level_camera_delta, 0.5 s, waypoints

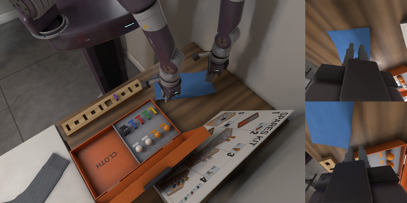R 61 640 368, 0 100 1, 47 1 -88, 16. L 252 639 471, 1 100 -1, -18 -1 -98, 16. Base. Camera 710, 0 88 48, 100 0 0

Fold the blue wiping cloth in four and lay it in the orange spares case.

R553494503499430500556 L438495547501569500556 B500500500
